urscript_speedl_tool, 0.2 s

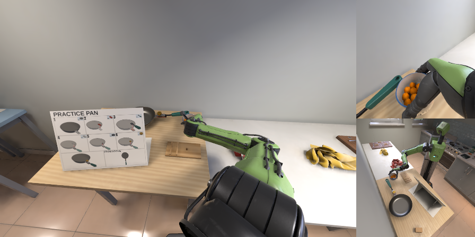R 78 501 591, -35 66 67, 85 -7 52, 96, tips 15 -13 122, 21 103 125, 4 96 126, -13 94 121. Base. Head -46 40. Camera 587, 0 64 77, 100 0 0

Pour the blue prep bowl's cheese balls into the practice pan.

speedl(in_tool([0.116, -0.145, 0.009, 0.31, -0.09, -0.44]), a=5)
rq_move(35)
set_thumb([0.000, 0.000, 0.000])
set_index([0.000, 0.000, 0.000])
set_middle([0.000, 0.000, 0.000])
set_ring([0.000, 0.000, 0.000])
set_base([0.000, 0.000, 0.00])
set_head([0.00, 0.00])
